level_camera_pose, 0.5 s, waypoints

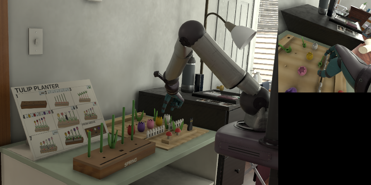R 167 377 1660, -27 93 23, 66 0 75, 42, tips 15 8 124, 15 86 125, 6 43 74, -10 40 66, -21 39 59. Base. Camera 495, 1 17 98, 100 -5 0
R542594665473593523566500575042t500500500i500500500m500500500r500500500l500500500 B500500500

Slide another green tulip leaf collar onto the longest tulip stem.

R544600669473593524566500575042m500500499r500500499l501500500
